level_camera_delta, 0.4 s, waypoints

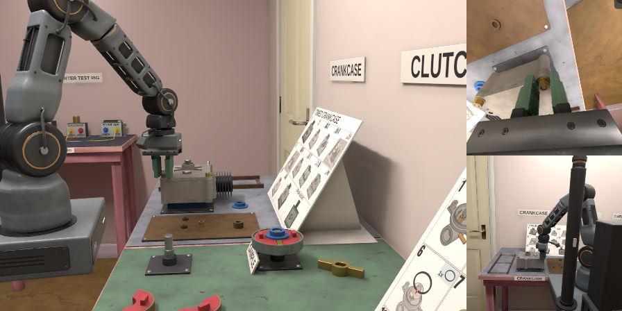R -192 248 1161, 0 100 0, -99 0 14, 20. Base. Camera 354, 0 17 98, 100 2 0

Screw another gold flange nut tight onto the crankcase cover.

R501500500501401500501 B500500500
